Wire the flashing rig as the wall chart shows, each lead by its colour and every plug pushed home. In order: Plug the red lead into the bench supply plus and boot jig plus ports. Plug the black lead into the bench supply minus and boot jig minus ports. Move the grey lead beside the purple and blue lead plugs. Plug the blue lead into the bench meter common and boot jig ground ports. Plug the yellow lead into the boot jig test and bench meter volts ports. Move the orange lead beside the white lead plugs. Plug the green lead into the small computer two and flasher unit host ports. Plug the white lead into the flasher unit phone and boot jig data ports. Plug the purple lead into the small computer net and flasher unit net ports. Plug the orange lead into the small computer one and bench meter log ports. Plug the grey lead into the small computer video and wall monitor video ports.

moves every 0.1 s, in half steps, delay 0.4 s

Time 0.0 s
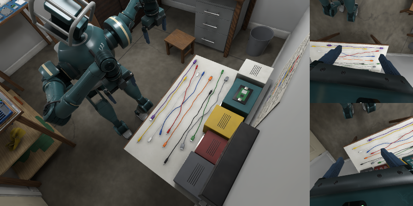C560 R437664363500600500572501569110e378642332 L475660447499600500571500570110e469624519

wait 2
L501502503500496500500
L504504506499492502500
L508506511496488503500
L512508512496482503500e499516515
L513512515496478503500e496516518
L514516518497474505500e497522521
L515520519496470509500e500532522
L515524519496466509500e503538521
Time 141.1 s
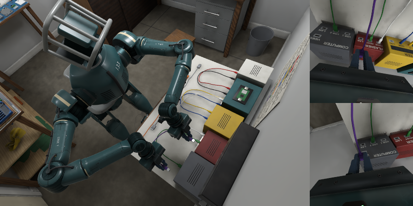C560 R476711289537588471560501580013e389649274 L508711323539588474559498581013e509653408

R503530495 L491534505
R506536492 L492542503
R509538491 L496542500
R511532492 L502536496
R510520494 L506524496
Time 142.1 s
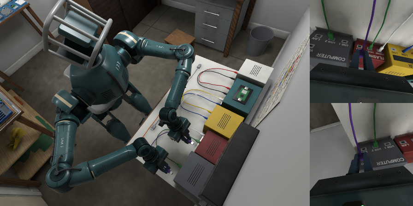C560 R478721287537588471560501580013e392653273 L508723323539588474559498581013e509659407

R504526502 L502526496
R505544504 L503544495
R505554504 L501554494
R507554503 L503556493
R509544500501498498500 L506544492
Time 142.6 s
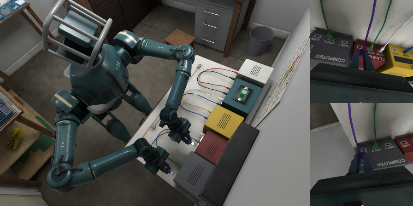C560 R479723287537588471560501580013e392654273 L508725322539588474559498581013e509660407

R511528496 L509528491
R513514491500500500500 L512514490
R513504491 L514504489
R512500493 L513502491
R510500494 L508500493
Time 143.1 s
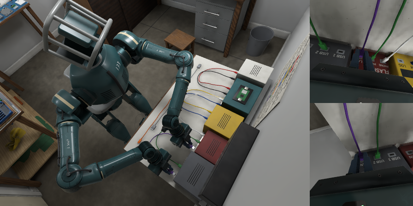C560 R481736287538588472559500581013e396660274 L509737321539588474559498581013e508667404

R507500495 L507500495
hold
R504498497
hold
hold
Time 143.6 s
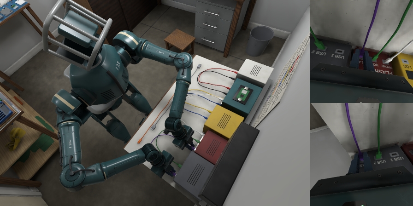C560 R484737285537588472560501580013e398662275 L512738318539588474559498581013e507668403

R507498495 L506500496
R512498493 L511500492
R516498490 L514500489
R517498488 L518500486
R517498488 L520500487
L514500489
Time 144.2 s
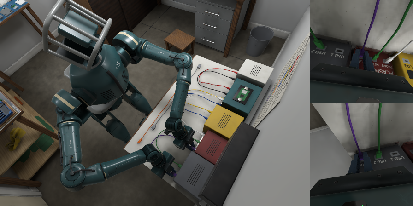C560 R484737285537589472559501580013e399662275 L512738318539589474559498581013e507668403

R506498496 L510500494
R503498499 L504500495
R498498504 L501500498
R496498505e496494498 L499500502
R496498505e500494500
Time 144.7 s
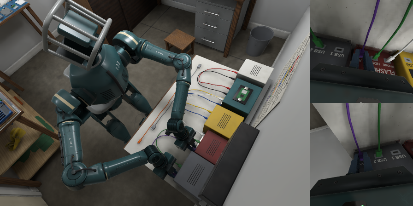C560 R486737284536589472560501580013e400662275 L514738317538589475559498581013e506669402

Re500496500 L499500502
hold
L497500501500498500500
hold
hold
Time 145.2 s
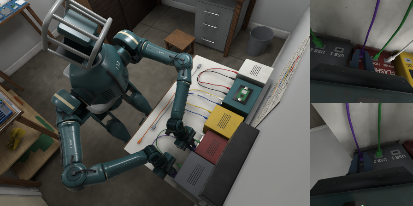C560 R486737284538588471560501580013e400661275 L513738317539588474559498581013e507668402

R499498502500500500500
hold
hold
hold
R500500500
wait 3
R500500500500500500514 L497500501500500500514
R500500500500500500508 L497500501502500501508
L499498502
L500498500500500500500
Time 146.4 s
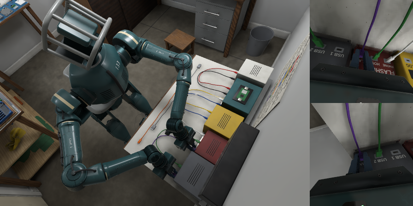C560 R486737284538588471560501580013e400661275 L513738317539588474559498581013e506668402

hold
hold
hold
R496494503 L500496500
R493486505 L499488502
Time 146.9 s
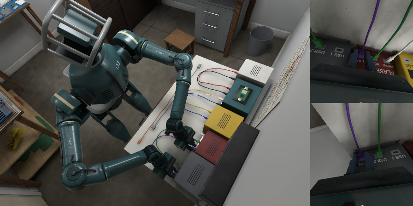C560 R486737284538588471560501580021e400661275 L513738317539588474559498581021e506668402

R488470510 L494470508
R485454513500502500500 L488454516500498500500
R478444518500508500500 L488444534500492500500
R471446524502514501500 L491444556500484500500
R468454529502522501500 L499448575500478500500
R467462531500528500500 L506456589500472500479
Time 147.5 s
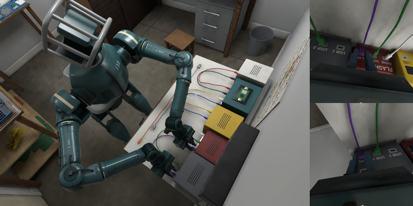C560 R484732285538588471560501580021e398660275 L512734318539588474559498581021e507666403

R466470533499530502500 L508466597500470500500
R466476534499530502500 L509472600500468500500
R466484534500532500500 L511482601502466501500
R464492534500532500500 L512492604502466501500
R464500534502532501500 L511498605502466501500
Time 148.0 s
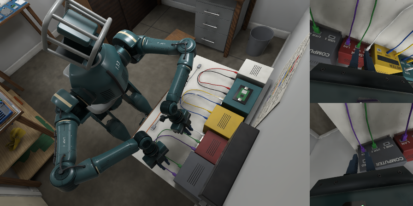C560 R476720292532588465573500568021e396653274 L511720336543588481543499590011e512657414

R466502534502532501500e525492512 L510502607500466500500
R466504534500534500500 L510502607500464500500
R465504536499532502500 L511502605502464501500
R463506535501532503500 L511502605502466501500
R464508534500534500500 L511502605500466500500
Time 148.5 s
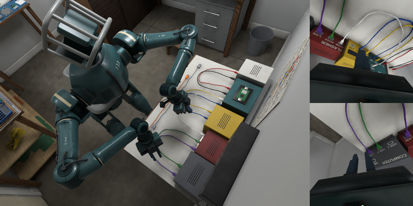C560 R466717302521588458590500544021e400651276 L513717364547588494514499599000e516654433

R463510535500534500500 L509504605500466500500e485502586
R463512535500532500500 L509506605500466500500
R464516534500532500500 L509506605500466500500
R465520536502532501500e528508516 L511508605502464501500
R466520534502532501500e527496518 L510514603502466501500
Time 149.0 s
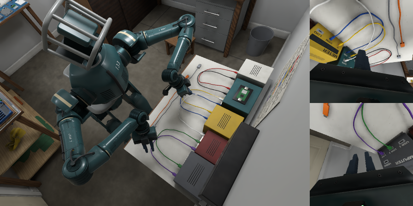C560 R457718311507588453599500514021e407651280 L516717392546588508482500598000e515656455

R465518532500532500500e526494519 L508518602500468500500
R466518534500532500500e525508517 L509526600500468500500
R466520534500532500500e523506513 L508532597500468500500
R467522531502530501500e524496520 L509538591501468498500
R471524528502530501500e522498519 L509542587501468498500
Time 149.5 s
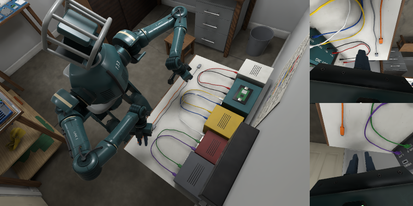C560 R447723320493588454599500484021e414652283 L518720420541588522453500588000e507659479

R478532523500530500500 L508546566500468500500
R484544515500530500500 L505550540500470500500
R492544507502524501500 L502546519500476500500
R499532502502516501500 L502534505500484500500
R500518500500508500500 L499520502500492500500
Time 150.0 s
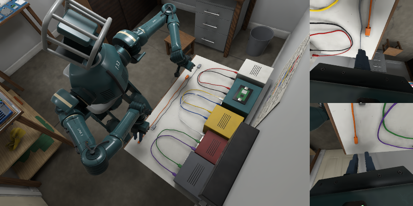C560 R439729329480588458590500457021e421652288 L520729445533588533429500570000e492665498

hold
hold
L501498498500500500500
hold
R500502500 L500502500e497512501
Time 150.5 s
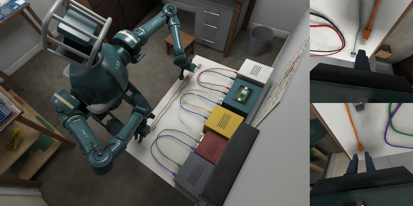C560 R437737330473588461582500443021e423659289 L520738449527588538418500558000e492666498

R503510504 L497510496
R505518504500498500500 L496516494
R505524504 L496524494
R503528504500498500500 L495530496499500502500
R501524503 L497524496
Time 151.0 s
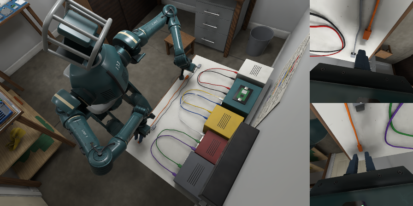C560 R437738330473588462582500443021e423660289 L520739449528588539418500558000e492666498

R499516502 L501514498
L500506500
L500502500500500500522
hold
R500502500 L499500497
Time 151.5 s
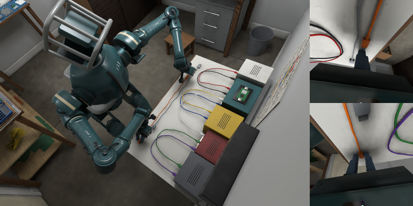C560 R438744331474588461583500444021e425664290 L519745447527588538418500558000e494668495

L495500496
L493500492
L488500483
L483500476
L480502473
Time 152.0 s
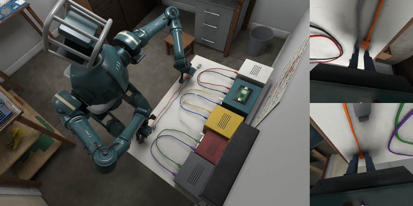C560 R438744331474588461583500444021e425664290 L519745447527588538418500558021e495668495

L481502471
L483502476
R500502500500500500479 L486502482497500501478
L492502489
hold
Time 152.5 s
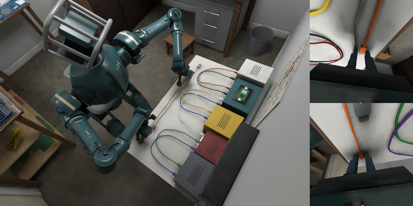C560 R438744331474588461583500444021e425664290 L515745442527588539418500558022e498668491

hold
L501502498500500500500
hold
hold
R503500499 L502502501
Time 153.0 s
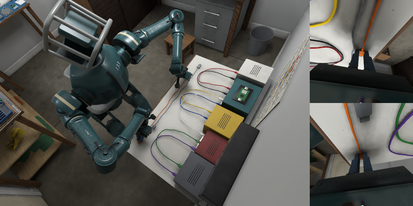C560 R438744331474588461583500444011e425664290 L513745439527588538418500558015e501669488

R503492499 L502494501
R504480500 L501480498
R510460503500494500500 L503458495500504500500
R519442507500490500500 L505440489500510500500
R536426513500482500500 L511424483502520501500
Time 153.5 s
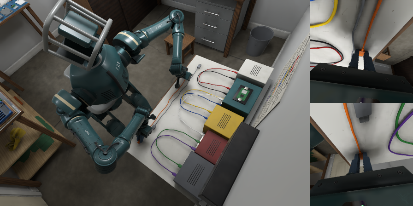C560 R438744331474588461583500444011e425664290 L513745439527588538418500558015e501669487

R550418515500474500500 L517414475503528499500
R561416516500468500500e516430532 L521412470501532498500e501474498
R566418516500466500500e514420540 L521414466500536500500
R567424517500464500500e511438537 L522422464502536501500
R569432518500464500500 L525430463503538499500
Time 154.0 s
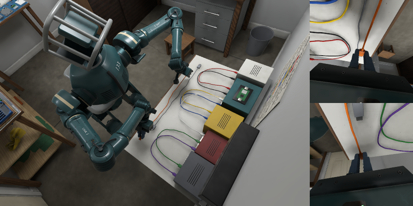C560 R444729333478588459588500453011e425657292 L515730435531588535425500566015e500666489

R572452517500464500500 L525450461501538498500
R573472520498464499500 L525472463500538500500
R573488520498462499500 L525488463500538500500
R571496519500462500500 L525496461500538500500
R571500519501462498500 L524498460501538498500
